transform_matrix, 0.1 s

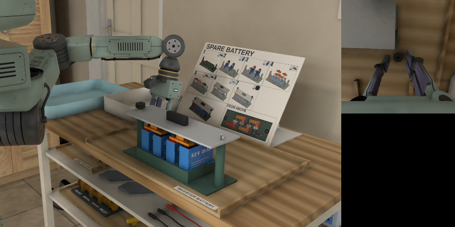R 672 35 58, -24 0 -97, -2 100 0, 40. Base. Camera -85 -820 471, 65 69 -31, 73 -68 2
matrix: -0.970 -0.018 -0.243 0.672 -0.018 1.000 -0.001 0.035 0.243 0.004 -0.970 0.058; gripper: 0.040
base: 0.000 0.000 0.000

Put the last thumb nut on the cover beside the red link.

matrix: -0.971 -0.018 -0.237 0.672 -0.016 1.000 -0.011 0.035 0.237 -0.007 -0.972 0.040; gripper: 0.034
